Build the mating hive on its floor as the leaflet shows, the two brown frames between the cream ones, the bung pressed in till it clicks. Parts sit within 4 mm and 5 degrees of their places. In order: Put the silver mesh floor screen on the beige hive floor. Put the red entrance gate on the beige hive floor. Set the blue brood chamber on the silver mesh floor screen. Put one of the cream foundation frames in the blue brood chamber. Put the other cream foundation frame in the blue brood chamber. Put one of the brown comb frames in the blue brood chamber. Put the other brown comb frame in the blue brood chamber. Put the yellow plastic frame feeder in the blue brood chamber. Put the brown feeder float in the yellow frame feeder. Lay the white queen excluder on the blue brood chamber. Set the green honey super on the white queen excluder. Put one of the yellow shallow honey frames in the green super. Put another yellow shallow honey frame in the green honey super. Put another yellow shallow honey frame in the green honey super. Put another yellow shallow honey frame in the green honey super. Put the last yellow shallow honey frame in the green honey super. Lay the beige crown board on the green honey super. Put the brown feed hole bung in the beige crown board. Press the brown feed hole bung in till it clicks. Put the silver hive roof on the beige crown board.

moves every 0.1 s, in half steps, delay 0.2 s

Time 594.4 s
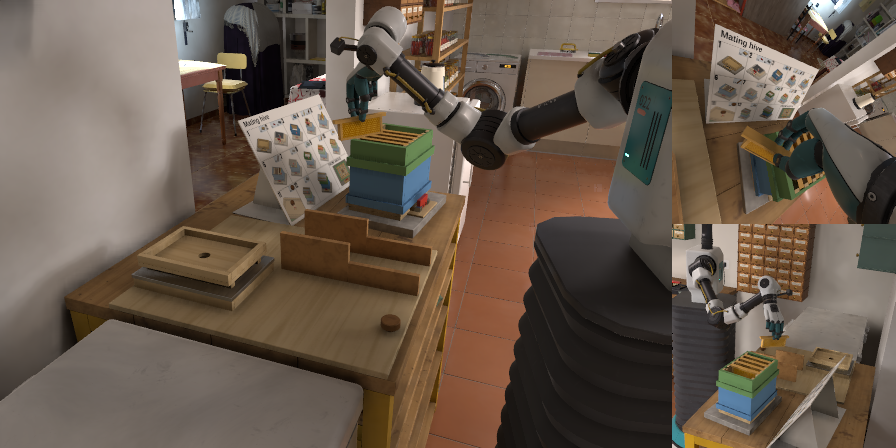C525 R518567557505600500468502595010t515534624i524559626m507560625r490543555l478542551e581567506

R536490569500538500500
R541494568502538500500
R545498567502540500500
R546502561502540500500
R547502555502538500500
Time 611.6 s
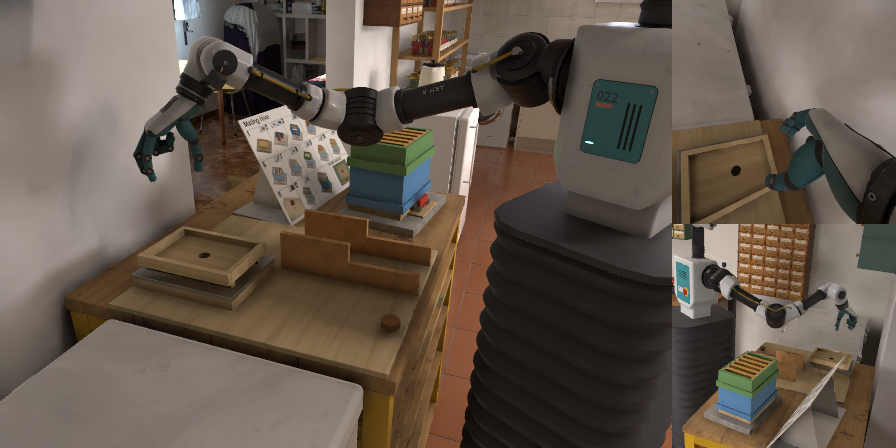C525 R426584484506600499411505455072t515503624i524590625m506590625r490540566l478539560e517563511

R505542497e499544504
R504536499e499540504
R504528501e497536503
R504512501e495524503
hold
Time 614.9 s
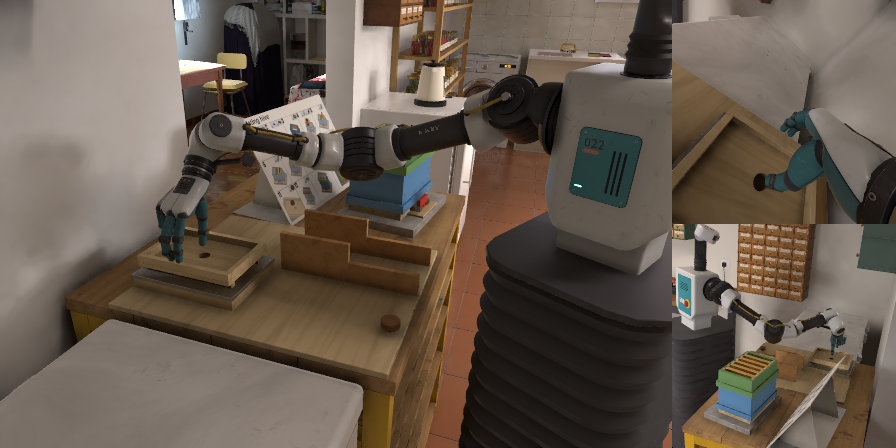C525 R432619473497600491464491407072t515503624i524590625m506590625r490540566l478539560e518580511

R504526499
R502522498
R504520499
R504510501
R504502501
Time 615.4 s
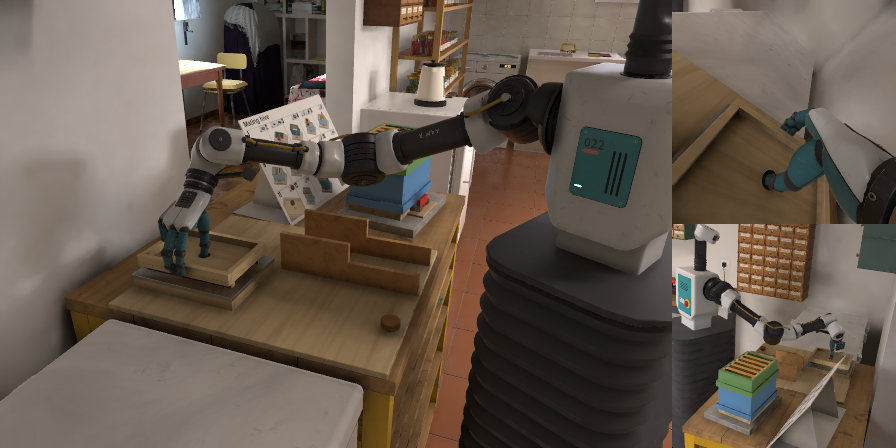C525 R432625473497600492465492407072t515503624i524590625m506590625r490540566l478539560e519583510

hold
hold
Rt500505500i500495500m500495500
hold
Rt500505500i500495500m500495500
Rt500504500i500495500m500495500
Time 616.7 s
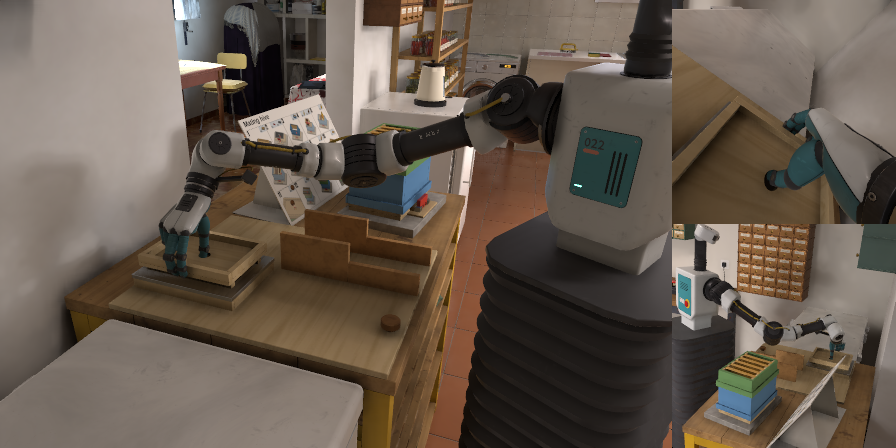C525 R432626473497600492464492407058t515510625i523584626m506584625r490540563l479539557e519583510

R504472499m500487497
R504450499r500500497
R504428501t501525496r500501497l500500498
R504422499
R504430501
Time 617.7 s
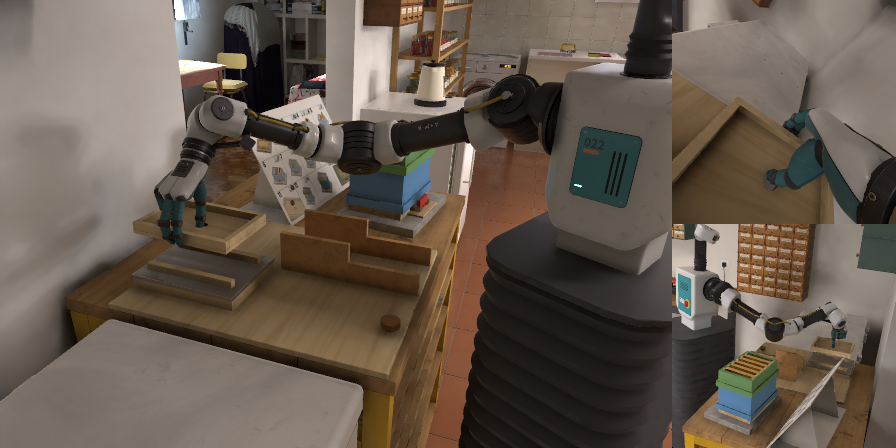C525 R432609473497600492465492407057t515511625i523583626m507583625r490541557l479540552e517577512

hold
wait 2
R497484495500506500500
R490472488500514498500
R485456476502524498500
R482446471502530498500
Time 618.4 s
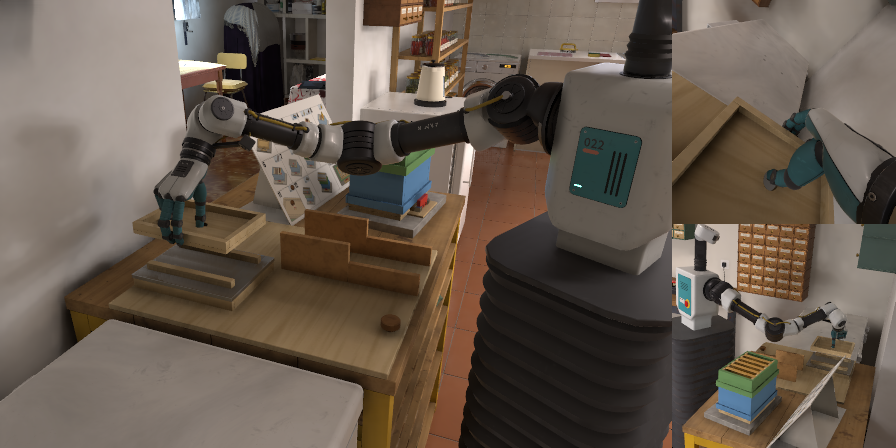C525 R431607472497600492462491408057t515511625i524583626m507583625r490542556l478541551e516577511

R480438469502534498500
R478436467503534497500
R480438467502536498500
R482440470502536498500
R485438472500536498500
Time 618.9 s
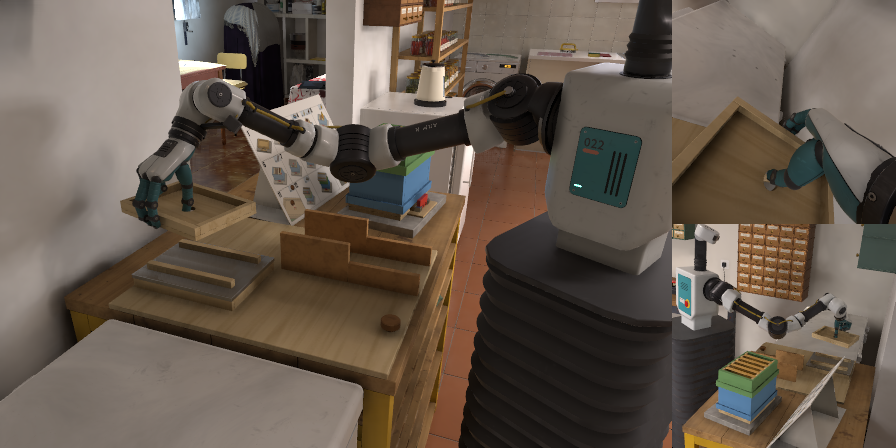C525 R425594465498600494438494422057t515511625i524583626m507583625r490542556l478541551e512578499

R488438471500534498500
R490442471502534500500
R491448474502532500500
R494456478500526500500
R499466485500518500500
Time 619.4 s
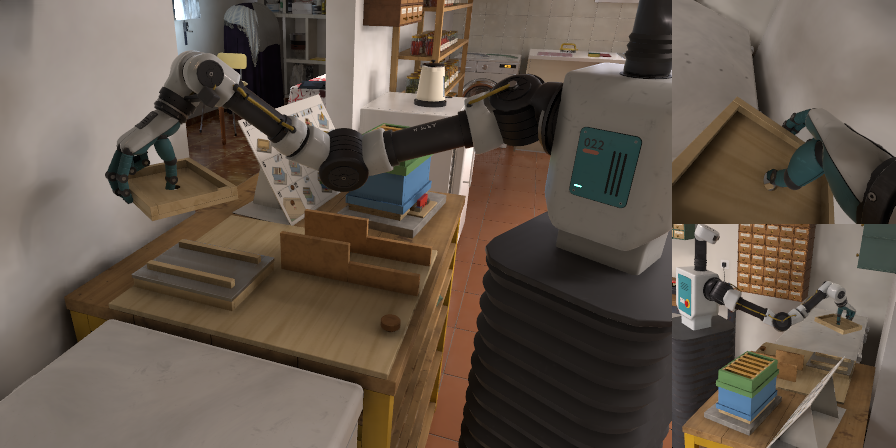C525 R420580458497600496417495445057t515511625i524583626m507583625r490542556l478541551e507575484

R501480494
hold
hold
hold
hold
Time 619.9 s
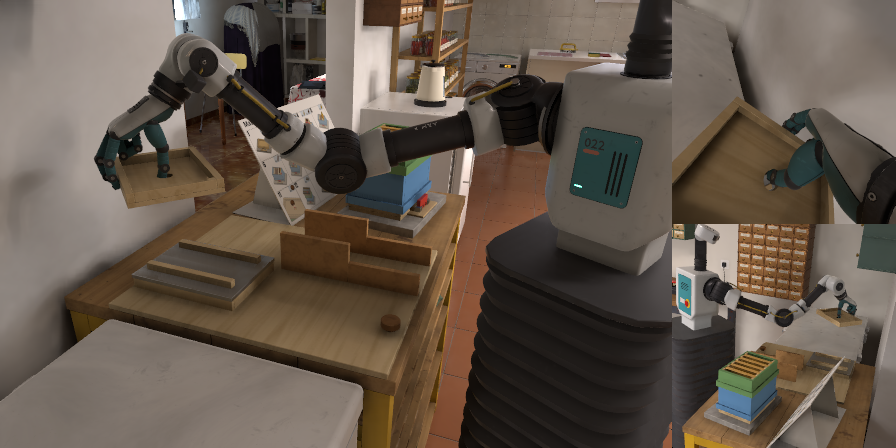C525 R419575455497600496411495454057t515511625i524583626m507583625r490542556l478541551e506573479

B499500498
B497501491
B493503480
B489505469
B486506459
B483508449
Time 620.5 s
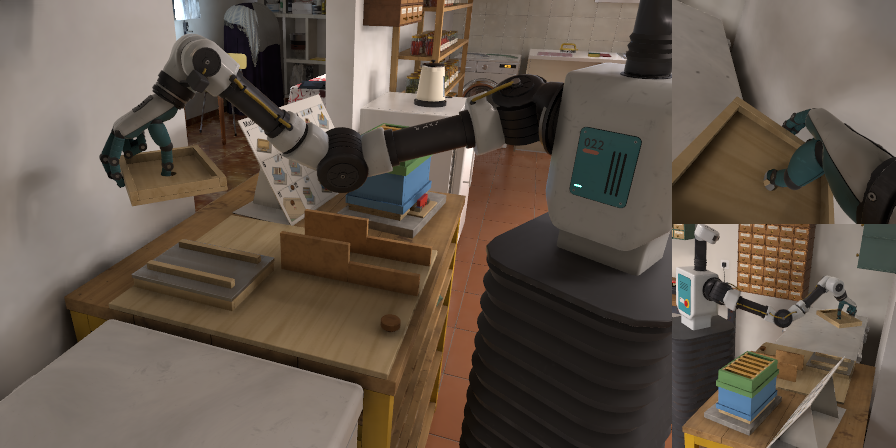C525 R421575463497600496410496458057t515511625i524583626m507583625r490542556l478541551e511574486

B480510440
B477511433
B476511428
B474512423
B473513420
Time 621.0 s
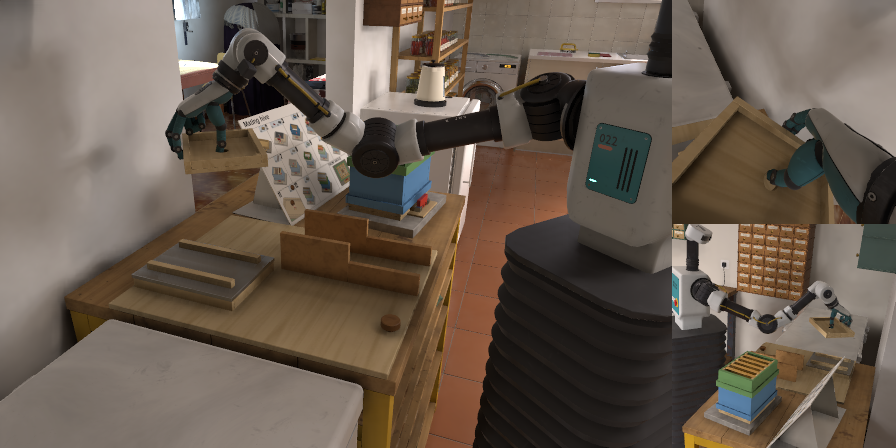C525 R441575507496600497403495477057t515511625i524583626m507583625r490542556l478541551e535574512

B473514418
B473514417
B473513419
B474512423
B475512426
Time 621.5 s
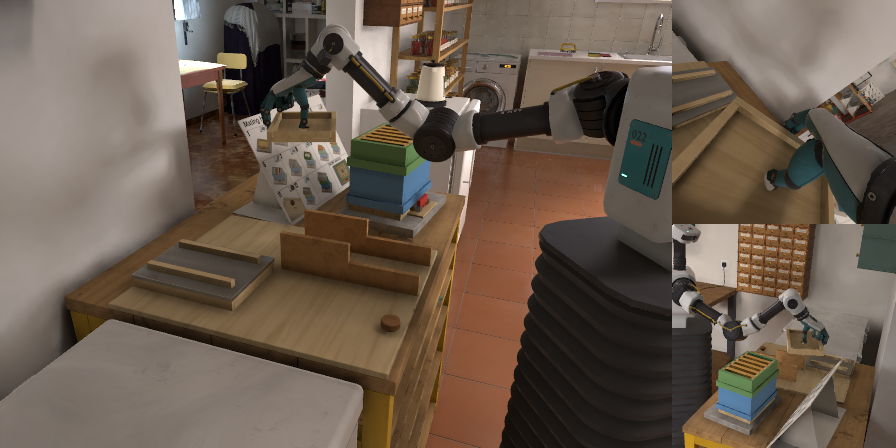C525 R483575559495600498400495507057t515511625i524583626m507583625r490542556l478541551e574573536

B477511433
R501496496500502498500 B479510439
B482509447
B485507456
B489505466
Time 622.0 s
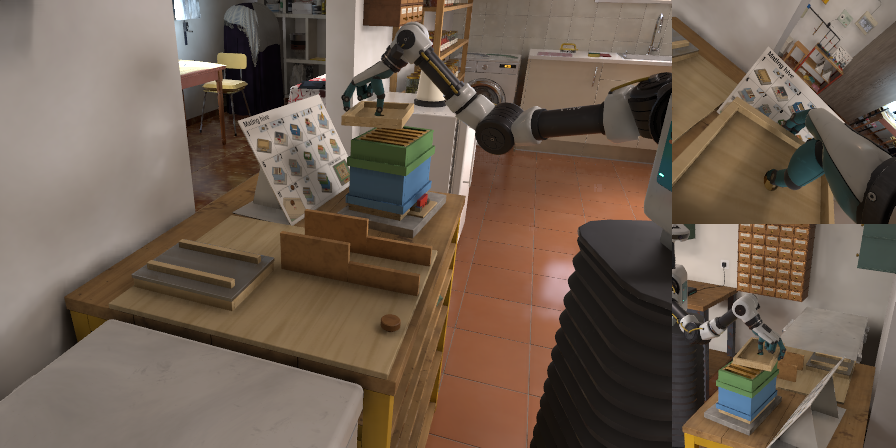C525 R533575593495600499406496534057t515511625i524583626m507583625r490542556l478541551e609573546

B493503478
B496502488
hold
hold
hold
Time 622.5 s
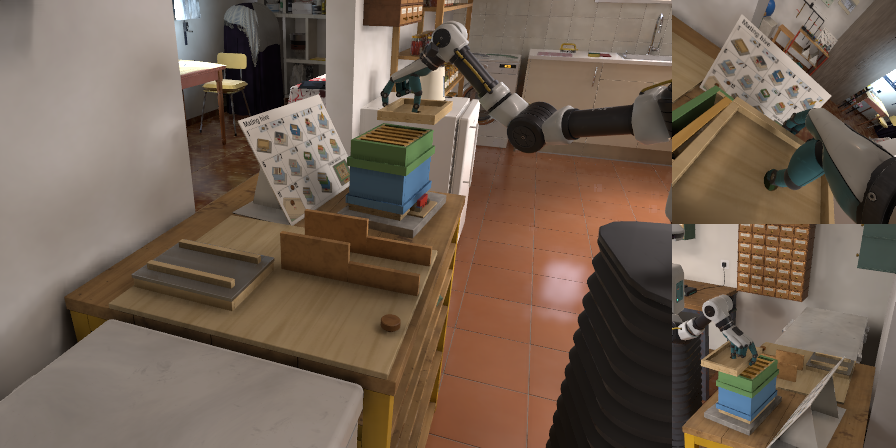C525 R548575601495600500409496541057t515511625i524583626m507583625r490542556l478541551e620573548

hold
hold
hold
hold
hold
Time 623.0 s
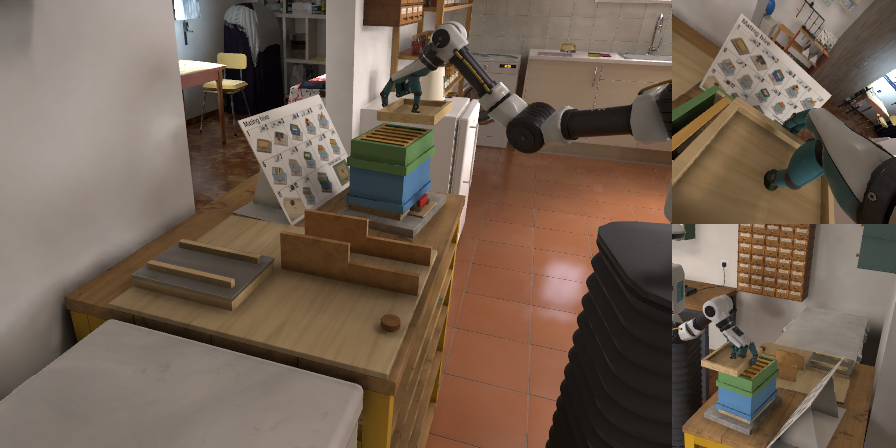C525 R547575600495600500409496540057t515511625i524583626m507583625r490542556l478541551e620573548

R487506493500504500500t503525496m499488498r500501499l500501500
R473516490500506500500
R466522489500508500500
R470518489500508500500
R481510492
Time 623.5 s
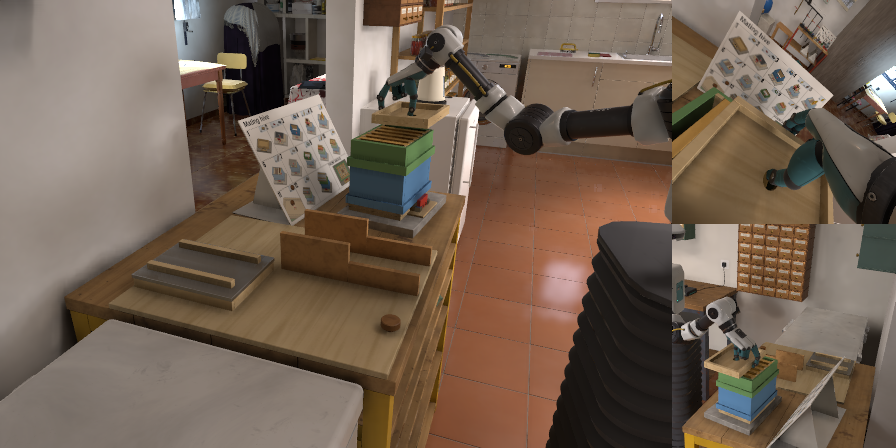C525 R543578599495600500410496544057t516511625i524583626m506583625r490543556l478542551e617574545

hold
Rt500525496
hold
hold
hold
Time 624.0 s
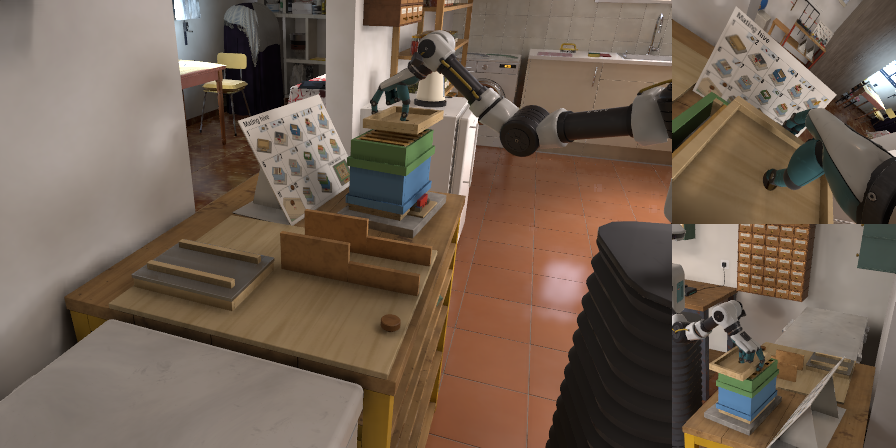C525 R540580599495600500411496546057t516511625i524583626m506583625r490543556l478542551e615574543

hold
R489498483
R478502469
R466504458500498498500
R466506458
R474510468
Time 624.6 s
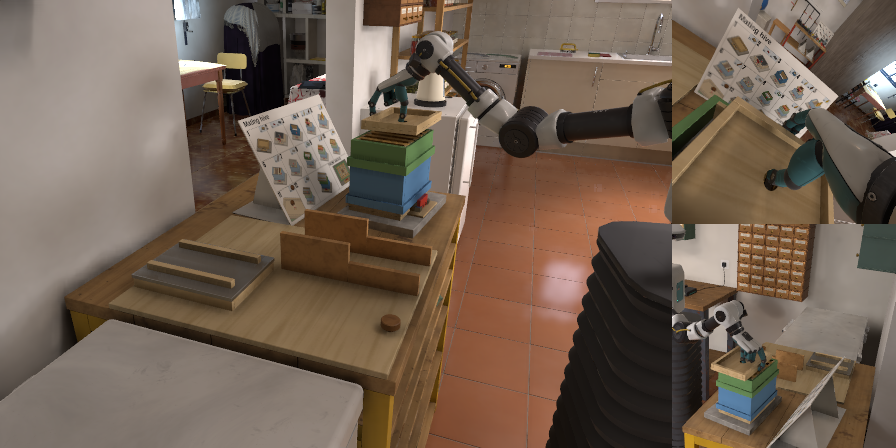C525 R537581595495600500411496545057t515511625i524583626m506583625r490543556l478542551e612575540

R490514481
R499508494
hold
hold
hold
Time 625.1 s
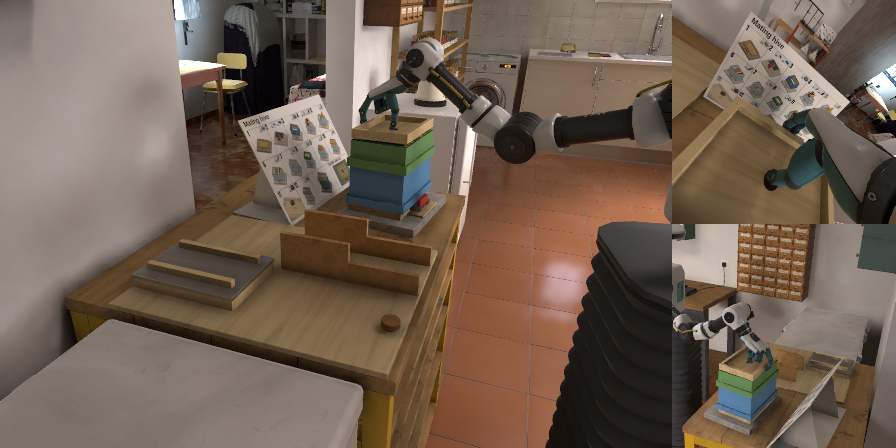C525 R532585591496600500411496545057t515511625i524583626m506583625r490543556l478542551e610576537

R501496496t501519497i499491499m499491499
Rt500507500i500497500m500497500
R503496497t500499500i500501500m500501500
Rt500497500i500503500m500503500
Rt500496500i500505500m500505500
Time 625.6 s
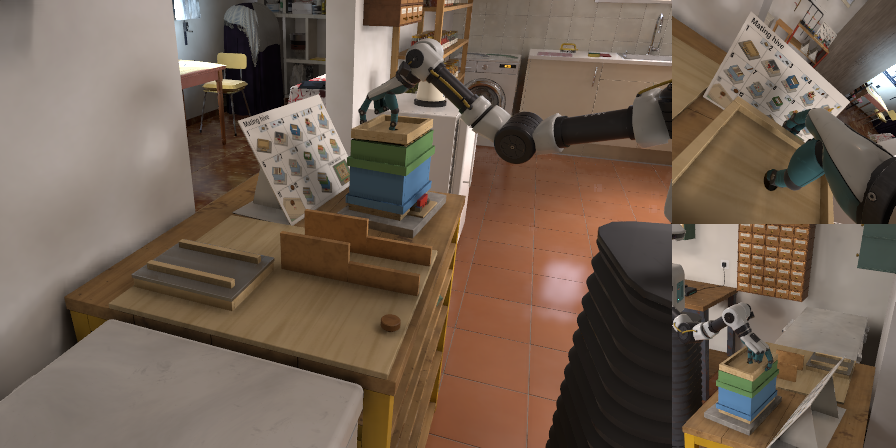C525 R532585590496600500411496545059t515509625i524584626m506584625r490543556l478542551e610577537

Rt500494500i500507500m500507500r500498504l501498502
Rt500496500i500504500m500504500r500499503l500499503
Rr500498507l501498506
R503494497r500499504l500499503
R503482497l500500502
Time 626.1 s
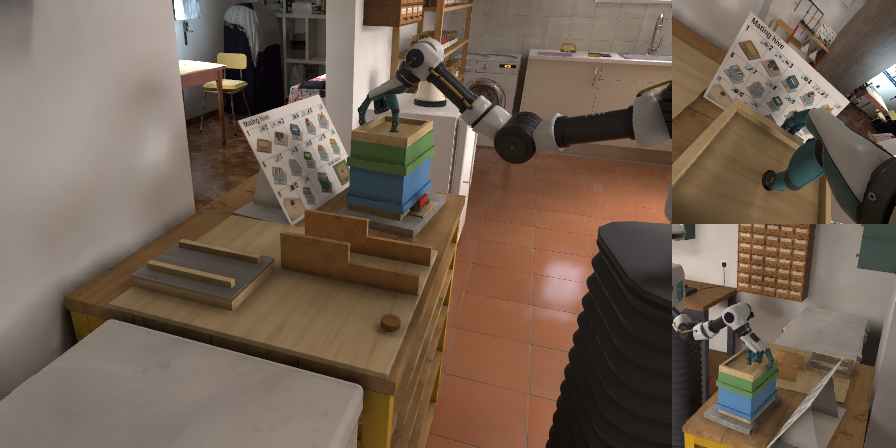C525 R532585590496600500411496545072t515504625i524590626m506590625r490541559l478541553e610576537

R503466497r500500502l500500502
R501458496r500500502
R501460496r500500502
R503474497r500500502l501500502
Rr500500502
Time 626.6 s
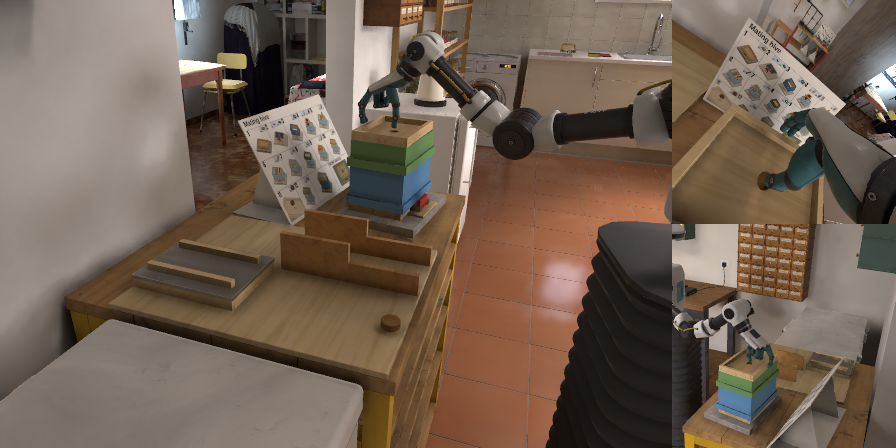C525 R532579590496600500411496545072t515503625i524590626m506590625r490540564l478540558e607572537

R502496498
Rl500499501
hold
hold
hold
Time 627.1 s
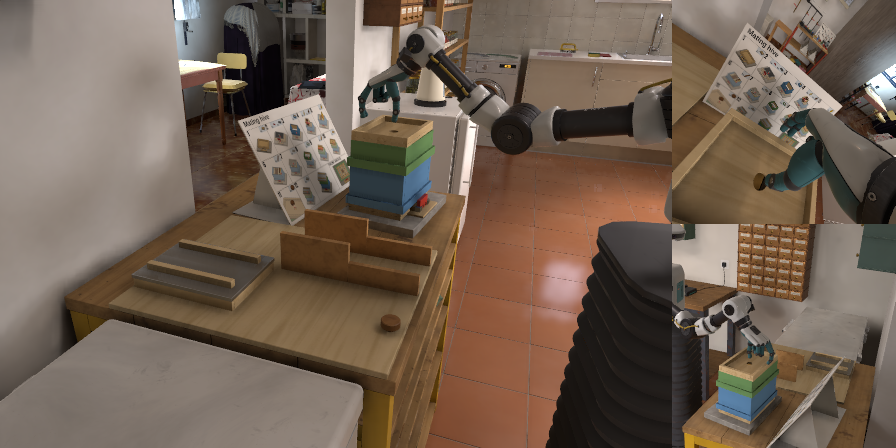C525 R532577590496600500411496545072t515503625i524590626m506590625r490540566l478539560e607571537

R501488478502494498500t500511500i500489500m500488500
R501478455503486497500
R503470429503478495500t500510500i500489500m500489500
R507466418503476495500t500503500
R508470424503478497500t500502500
R510478445502482498500t500499500
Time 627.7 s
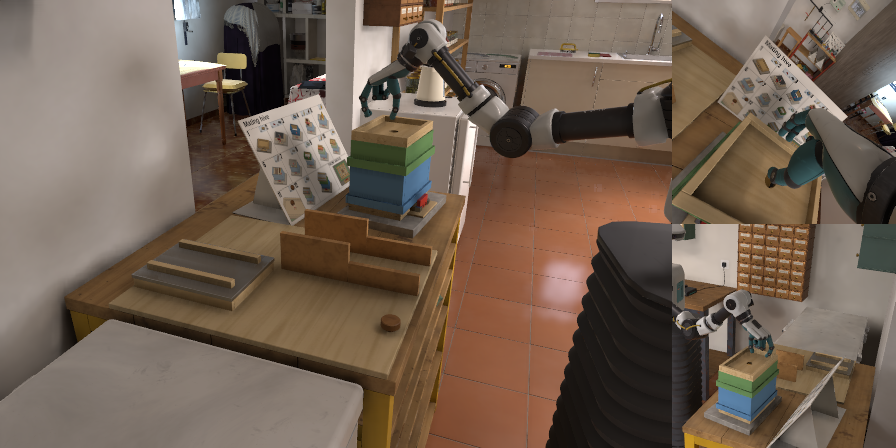C525 R532572578499600502406498533049t515514625i524578626m506578625r490540566l478539560e605573533

R507488469t500506499i499496499m500496499r500500499l501501499
Rt500502500i499500500m500500499r500500501
Ri500501500m500501500
Rr500500501
R503494497l500499501
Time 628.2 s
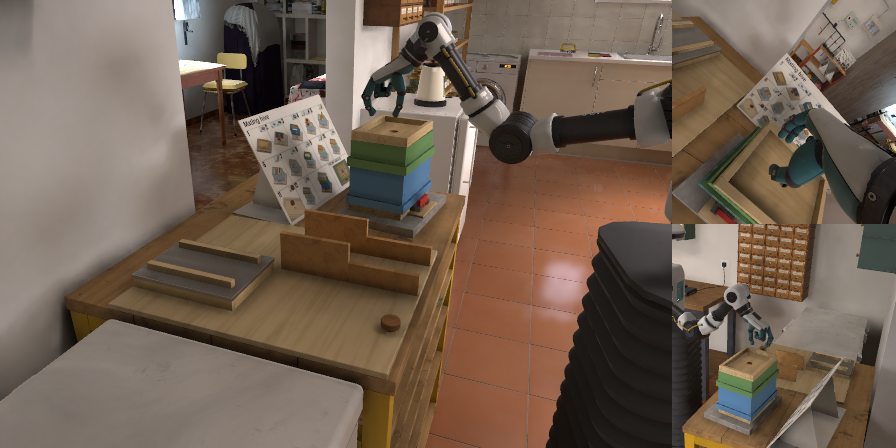C525 R533570571499600503403499525045t515517625i523577625m506577625r490540566l479540559e605575532

B501504504
B503515517
B506531535
B508545550
B510552558
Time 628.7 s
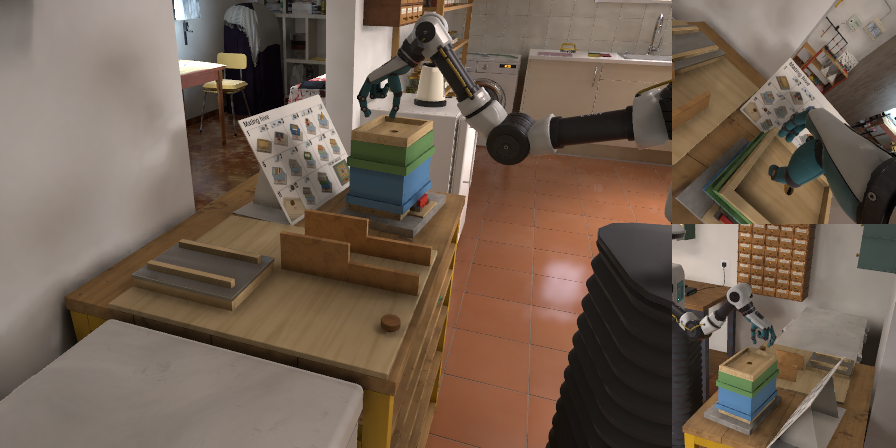C525 R525570561499600502402498520046t515516625i524578625m506578625r490540567l479539560e598575522

B510553560
B509549555
B507537541
B504521524
hold
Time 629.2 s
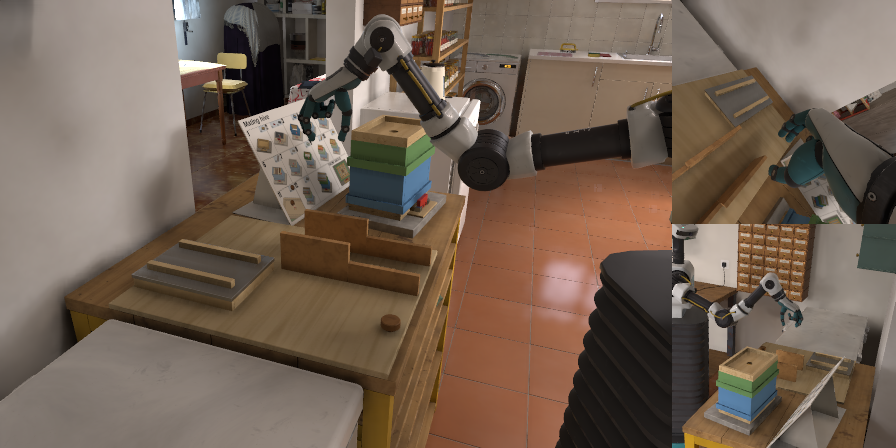C525 R496569503499600503400499501046t515516625i524578625m506578625r490540567l479539560e575575485

hold
hold
hold
hold
hold
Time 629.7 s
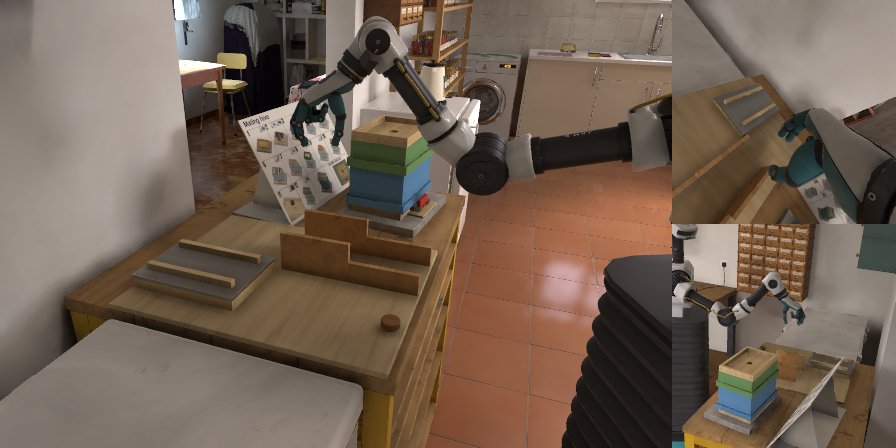C525 R495570503499600502400499500046t515516625i524578625m506578625r490540567l479539560e574575482

hold
hold
hold
hold
R508510481500496500500
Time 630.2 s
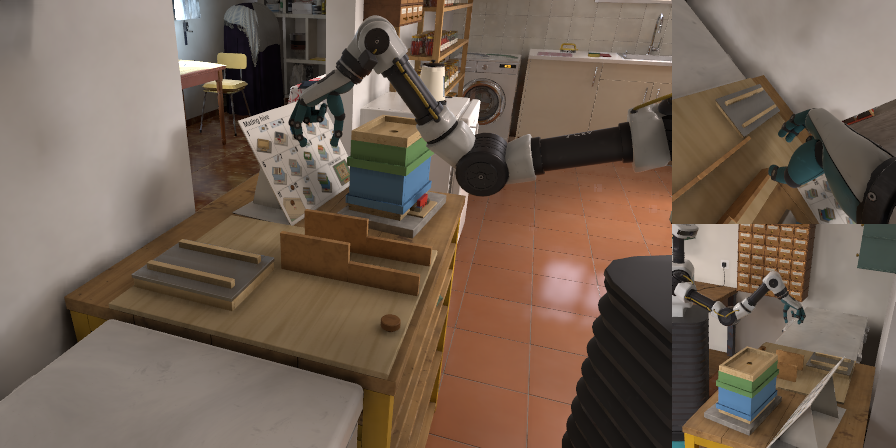C525 R495570501499600502400499500046t515516625i524578625m506578625r490540567l479539560e574575481

R516526463500490500500
R526544444502486498500
R533556431502482498500
R537564424500478498500
R539566422498478498500
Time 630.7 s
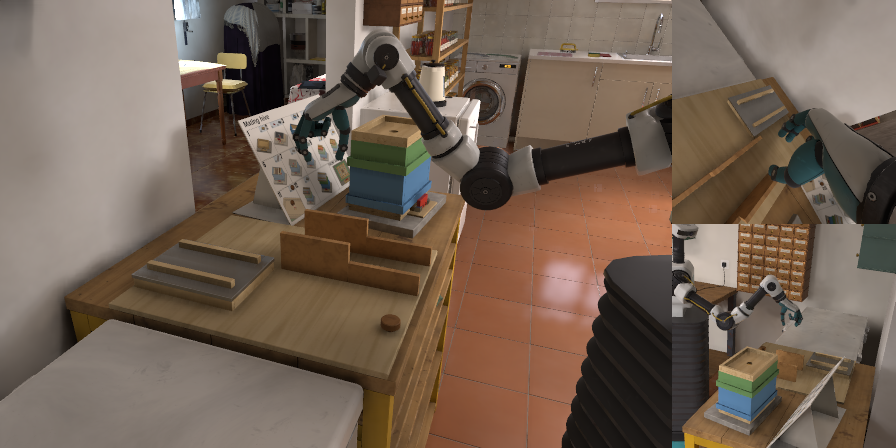C525 R499579491499600504400499491046t515516625i524578625m506578625r490540567l479539560e578585480

R543566423498478498500
R543566423500478498500
R545568424500478498500
R545568424498478498500
R547566426498478498500
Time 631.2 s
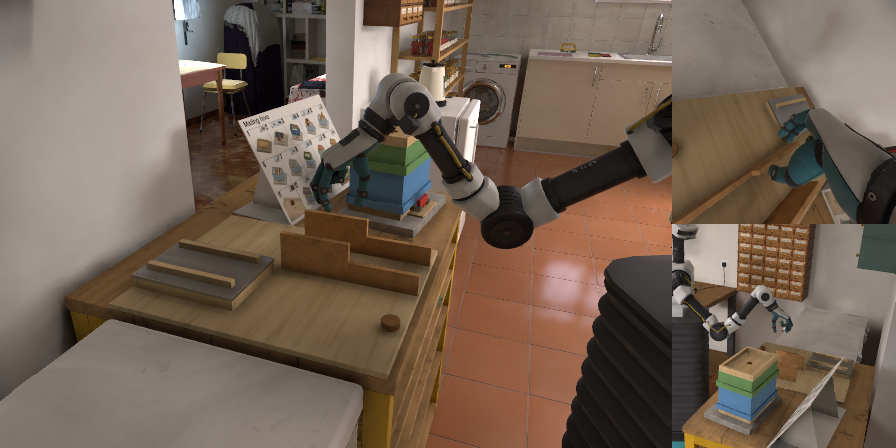C525 R509597472499600504404501471046t515516625i524578625m506578625r490540567l479539560e588603473

R548566427498478500500
R550566427498478500500
R550566429496478499500
R550564429496478499500
R547560434498480500500
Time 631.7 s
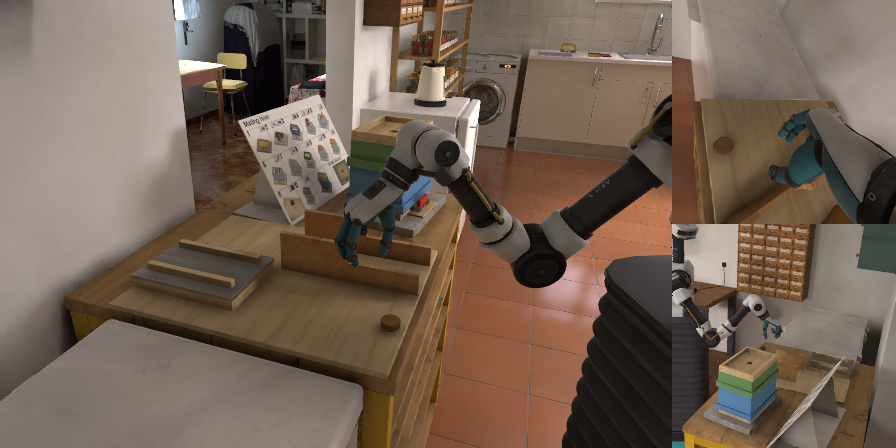C525 R521615453500600502412500453046t515516625i524578625m506578625r490540567l479539560e602617462

R540548447498484500500
R528534463498488500500
R516516481
hold
hold
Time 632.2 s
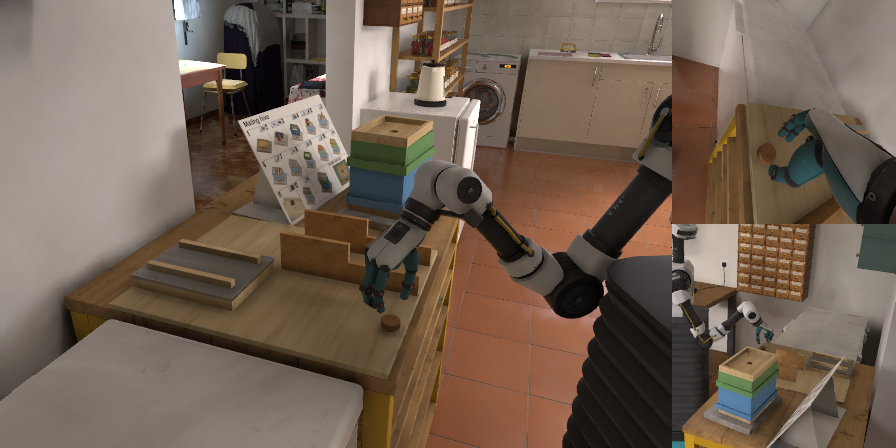C525 R530626442500600500418500442046t515516625i524578625m506578625r490540567l479539560e612623451

R500496498
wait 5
R500498498
hold
hold
hold
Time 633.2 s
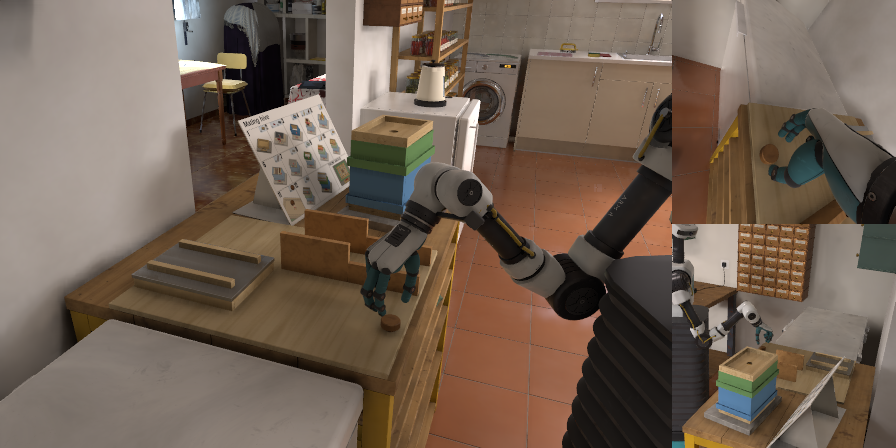C525 R529626442500600500418500442046t515516625i524578625m506578625r490540567l479539560e612623451

R501518496
R501536494
R501542496
R503532497500500500500
R502518498
hold
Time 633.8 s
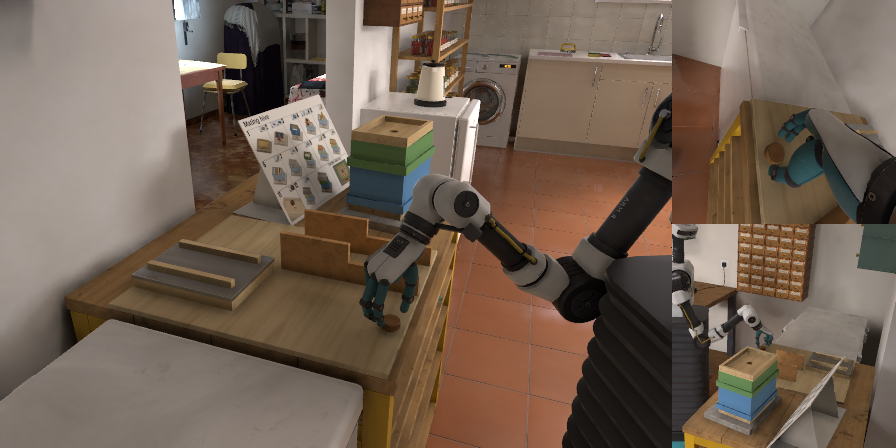C525 R529633441500600500418500442046t515516625i524578625m506578625r490540567l479539560e615625451

hold
hold
Rt500506500i500495500m500495500
hold
Ri500495500m500495500
Rt500505500i500495500m500495500
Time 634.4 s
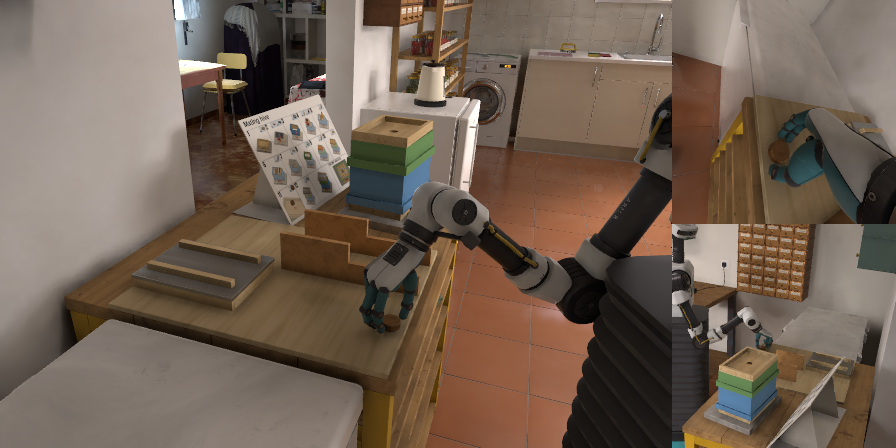C525 R529635441500600500418500442037t515521625i524573625m506573625r490540567l479539560e616625451

Rt500505500i500495500m500495500
Rt500505500i500495500m500495500
Rt500502500i500499500m500499500
R502498498t500509498i499496499m500497499r500500498l500501499
Rt501515496i499494498m500494498r500500497l501500497
Rt501519495i499491498m500492497
R500488498r500500497l501500497
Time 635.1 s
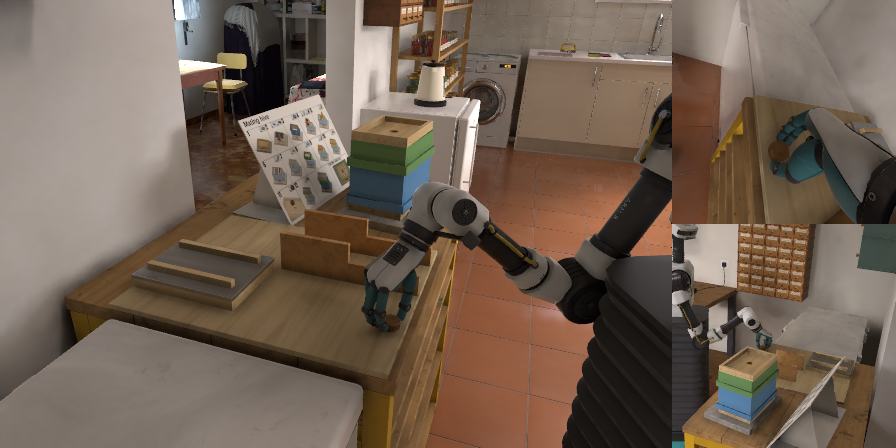C525 R529635441500600500418500442030t515525625i524570626m506570626r490540565l479539559e616625451

R500472498t501518495i499490498m500490497r500500497l501500497
R496452509502504498500
R487440532503512497500r500500497l500500498
R475434558505522495500r500500497l500500498
R467438579507528495500
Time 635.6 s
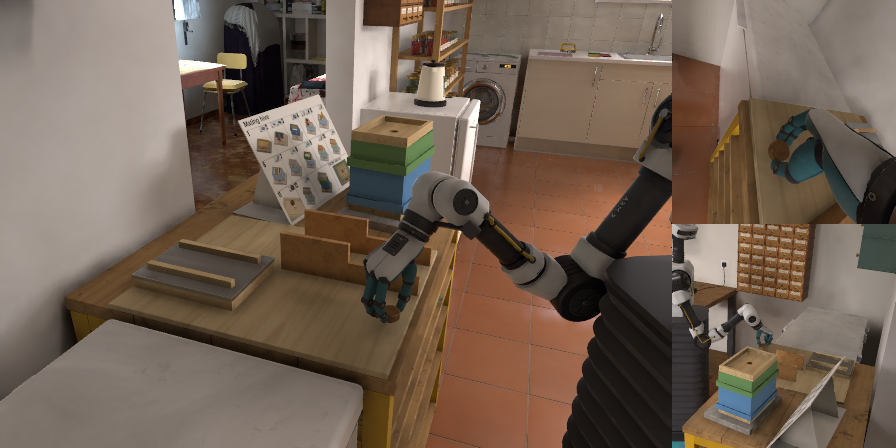C525 R528627444501600501416501445029t515525625i524569626m507569625r490540561l480539555e611623453

R465440589508532493500t502518495r500501497l500501498
R468440593507534495500
R472438594507536495500
R476440593507536497500
R478440593506536499500r499501499l500501499
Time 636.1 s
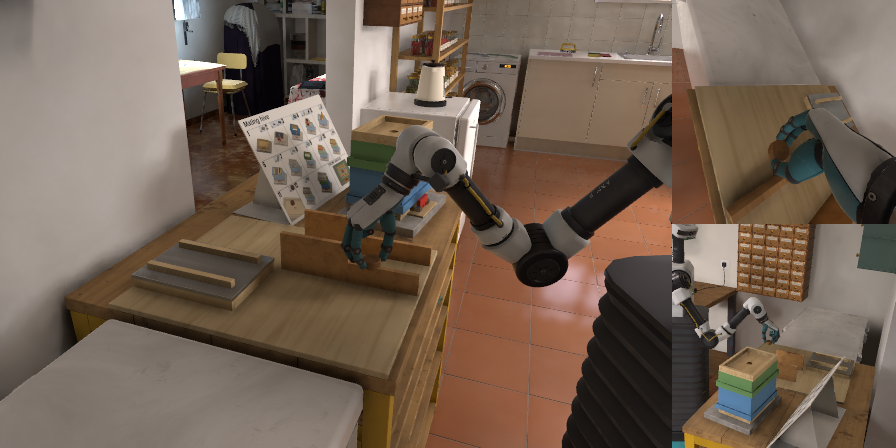C525 R519613467507600505405508471029t516525625i524569626m507569625r490541557l479540552e599613470

R480440594506536499500
R484440595506536499500
R490438596506536501500r500502499l500501499
R494438597505536503500
R497440598503536503500
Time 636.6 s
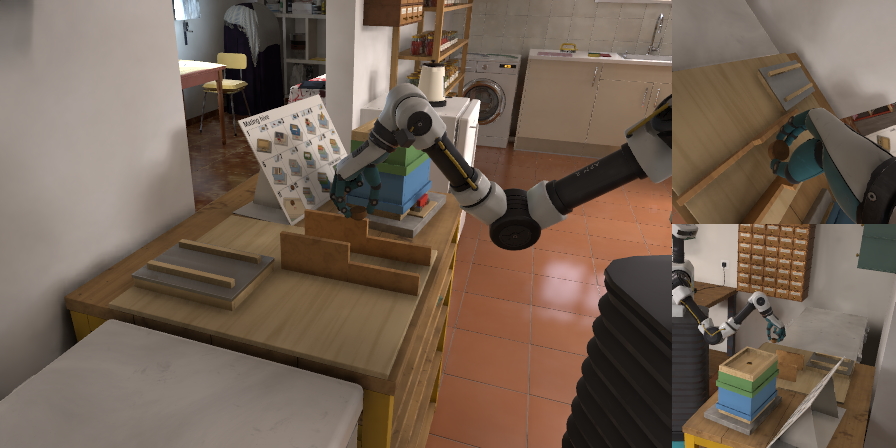C525 R514598492510599507401510504029t516525625i524569626m507569625r490542556l478541551e592601484

R501442598503538503500
R505444599503538505500
R510444598503538505500
R515444601503538507500
R519448600503538507500
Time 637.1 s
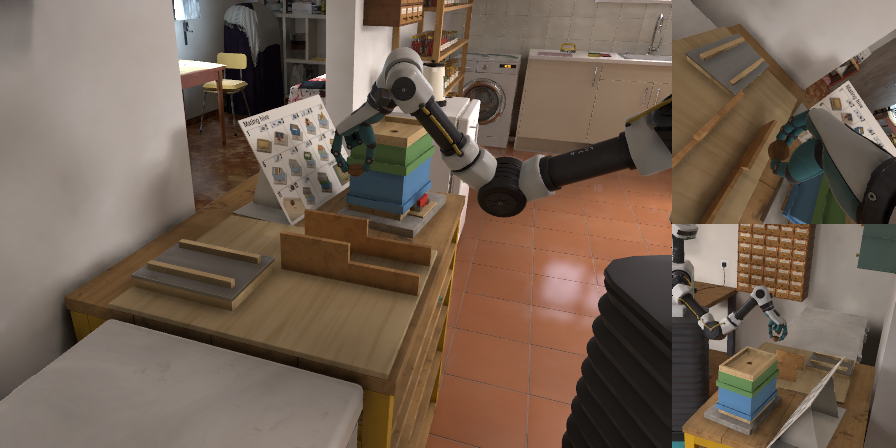C525 R515584518510599505407507536029t516525625i524569626m507569625r490543556l478542551e590588496

R523454601501538506500
R529458602501538506500
R535462604501538506500
R539466603501538506500
R544472601501540506500
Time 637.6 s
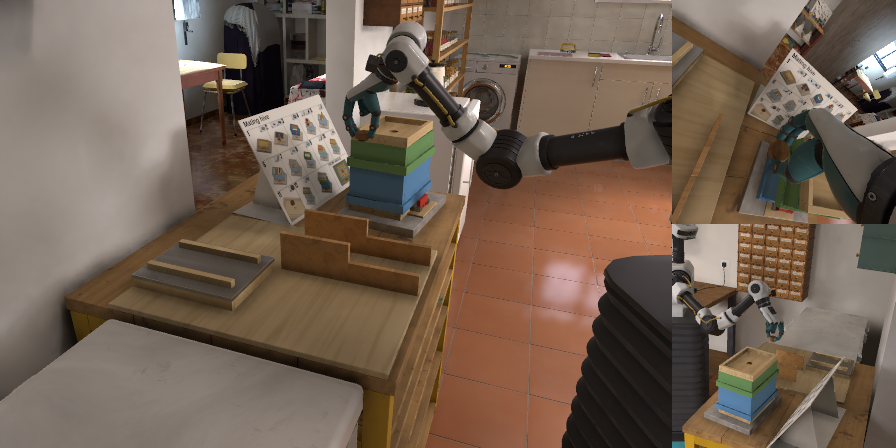C525 R520573545506600503424502565029t516525625i524569626m507569625r490543556l478542551e592577506

R548482600501540506500
R552492601501540506500
R555502598501538504500
R556514592499536504500
R551518578499532504500
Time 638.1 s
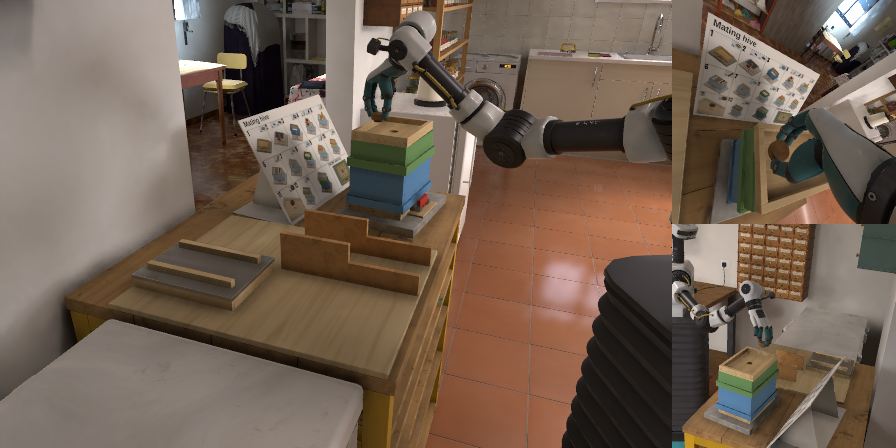C525 R532571572501600501451500587029t516525625i524569626m507569625r490543556l478542551e598570515

R539518557500524502500
R526514532500516500500
R512504511
hold
R503496497502500500500
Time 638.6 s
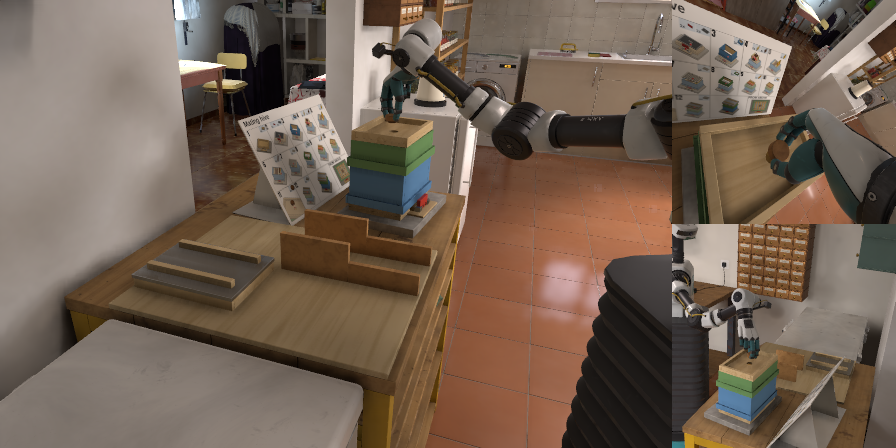C525 R540575585500600499469501595029t516525625i524569626m507569625r490543556l478542551e603568519

hold
hold
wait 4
R503496495
hold
hold
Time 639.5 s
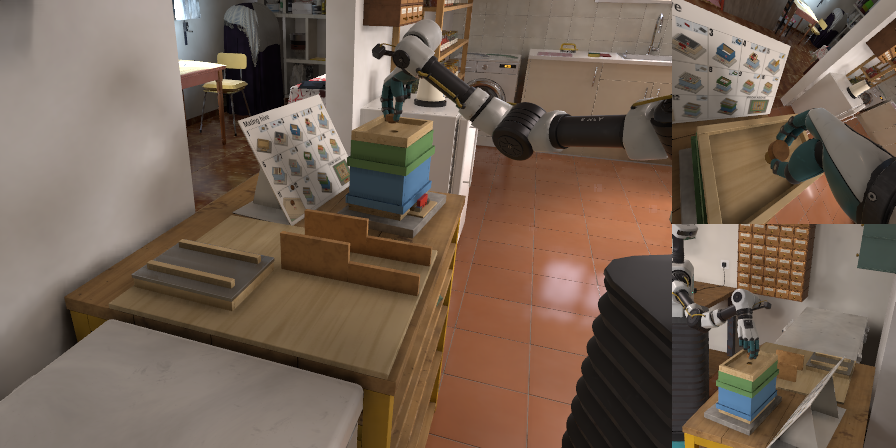C525 R540575585500600500469500595029t516525625i524569626m507569625r490543556l478542551e603568519

hold
R505502497502500490500
R505508497506500481500
R501514494507500475500
R501512494508500473500
